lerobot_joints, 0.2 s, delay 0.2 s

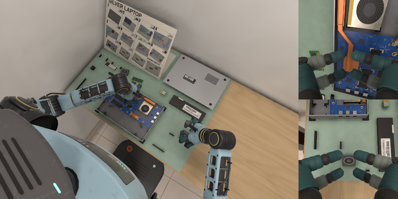R joints -4 32 -12 117 59 -90 27, 365 -158 116, 0 50 -86, 100 0 0, 16, tips 19 -16 109, 19 16 109, -19 16 109, -19 -16 109. L joints 5 29 -35 110 22 -87 45, 398 164 43, 17 -3 -98, -98 -10 -17, 9, tips 19 12 109, 19 -13 110, -19 -11 108, -19 12 108. Torso joints 811. Base. Camera 191 -127 916, 25 22 -94, 55 -83 -5
{"right_j1.pos": -3.6, "right_j2.pos": 32.1, "right_j3.pos": -11.8, "right_j4.pos": 116.7, "right_j5.pos": 58.8, "right_j6.pos": -90.0, "right_j7.pos": 27.2, "right_grip.pos": 14, "right_thumb_x.pos": 18.6, "right_thumb_y.pos": -16.1, "right_thumb_z.pos": 109.2, "right_index_x.pos": 18.6, "right_index_y.pos": 16.0, "right_index_z.pos": 109.0, "right_middle_x.pos": -18.6, "right_middle_y.pos": 15.9, "right_middle_z.pos": 109.3, "right_ring_x.pos": -18.6, "right_ring_y.pos": -15.8, "right_ring_z.pos": 109.3, "left_j1.pos": 5.1, "left_j2.pos": 29.2, "left_j3.pos": -34.6, "left_j4.pos": 109.9, "left_j5.pos": 22.2, "left_j6.pos": -86.9, "left_j7.pos": 44.7, "left_grip.pos": 8, "left_thumb_x.pos": 18.6, "left_thumb_y.pos": 12.2, "left_thumb_z.pos": 109.0, "left_index_x.pos": 18.6, "left_index_y.pos": -12.8, "left_index_z.pos": 109.5, "left_middle_x.pos": -18.6, "left_middle_y.pos": -10.7, "left_middle_z.pos": 107.6, "left_ring_x.pos": -18.6, "left_ring_y.pos": 11.9, "left_ring_z.pos": 108.4, "t1.pos": 811.1, "forward.pos": 0.0, "left.pos": 0.0, "turn_left.pos": 0.0}

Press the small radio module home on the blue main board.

{"right_j1.pos": -3.6, "right_j2.pos": 32.1, "right_j3.pos": -11.8, "right_j4.pos": 116.8, "right_j5.pos": 58.8, "right_j6.pos": -90.0, "right_j7.pos": 27.2, "right_grip.pos": 14, "right_thumb_x.pos": 18.5, "right_thumb_y.pos": -16.1, "right_thumb_z.pos": 109.2, "right_index_x.pos": 18.6, "right_index_y.pos": 16.1, "right_index_z.pos": 108.9, "right_middle_x.pos": -18.6, "right_middle_y.pos": 16.1, "right_middle_z.pos": 109.4, "right_ring_x.pos": -18.6, "right_ring_y.pos": -16.0, "right_ring_z.pos": 109.4, "left_j1.pos": 5.3, "left_j2.pos": 29.2, "left_j3.pos": -34.3, "left_j4.pos": 110.7, "left_j5.pos": 22.6, "left_j6.pos": -88.0, "left_j7.pos": 45.0, "left_grip.pos": 18, "left_thumb_x.pos": 18.6, "left_thumb_y.pos": 19.6, "left_thumb_z.pos": 109.3, "left_index_x.pos": 18.6, "left_index_y.pos": -19.8, "left_index_z.pos": 109.5, "left_middle_x.pos": -18.6, "left_middle_y.pos": -19.9, "left_middle_z.pos": 109.3, "left_ring_x.pos": -18.6, "left_ring_y.pos": 20.0, "left_ring_z.pos": 109.1, "t1.pos": 811.2, "forward.pos": -0.1, "left.pos": 0.2, "turn_left.pos": 0.0}
